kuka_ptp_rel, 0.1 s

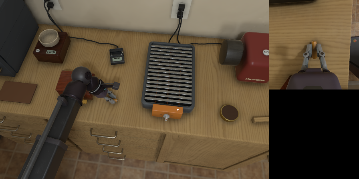R joints -83 132 125 -29 -87 -96, 235 732 18, 50 0 -87, 0 -100 1, 12. Torso joints 608. Camera 407 356 852, -9 46 -88, 99 14 -3

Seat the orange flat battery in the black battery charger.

GRIP(0.0)
SET_torso({t1 7.2})
